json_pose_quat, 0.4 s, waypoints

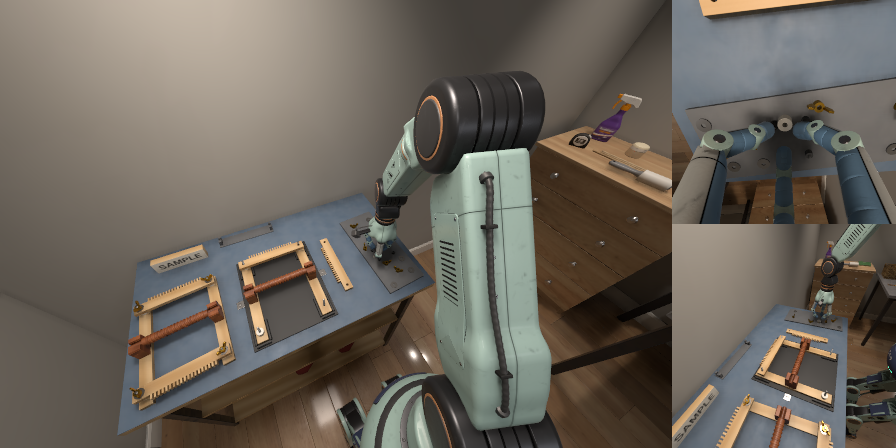R 415 -152 57, 0 0 -100, 81 -58 0, 24, tips 0 -20 146, 17 10 147, -17 10 147. Base. Camera 44 177 710, 61 -28 -74, -42 -91 0
{"arm": {"position": [0.415, -0.152, 0.057], "rotation": [0.000, 0.890, 0.457, -0.001], "gripper": 0.024, "thumb": [0.000, -0.020, 0.146], "index": [0.017, 0.010, 0.147], "middle": [-0.017, 0.010, 0.147]}, "base": [0.000, 0.000, 0.000]}

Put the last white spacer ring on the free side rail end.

{"arm": {"position": [0.415, -0.151, 0.023], "gripper": 0.026, "index": [0.018, 0.011, 0.147], "middle": [-0.018, 0.011, 0.147]}}
